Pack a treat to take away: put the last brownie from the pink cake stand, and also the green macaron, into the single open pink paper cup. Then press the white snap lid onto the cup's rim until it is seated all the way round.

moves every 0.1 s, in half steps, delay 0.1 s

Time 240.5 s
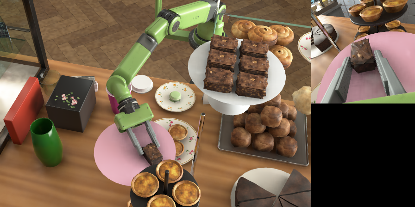C549 R502746415544539419412500452044

hold
R498490501
R497480503
R492464514503500501500
R488456526508498503500
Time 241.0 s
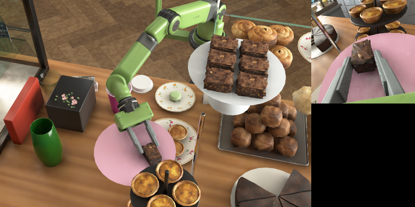C549 R502744415544539419412500452042

R480454544516496509500
R477460558525496514500
R471466571531494518500
R469472576533494519500
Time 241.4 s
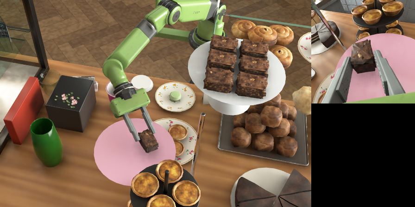C549 R499736423543549425413500450043

R466474579533494519500
R467474581534494521500
R465474582534492521500
R467474581534492521500
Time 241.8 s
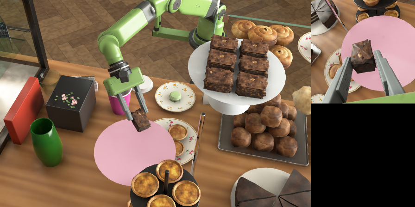C549 R492731438538570440415500447043

R467478581534492521500
R465482582535492523500
R465494582533492524500
R463504583533492524500
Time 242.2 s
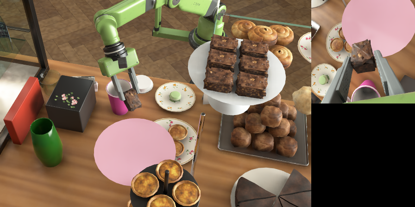C549 R486726454528587460418500443043

R464514585533492524500
R463522583533494524500
R465524582533494524500
R467520575530494523500
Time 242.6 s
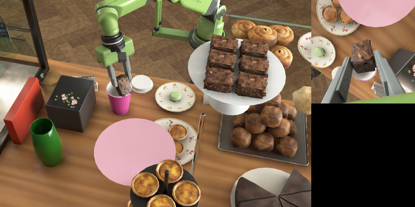C549 R478728471514597481421499439043

R470516563524494519500
R479510546518494514500
R488506526
hold
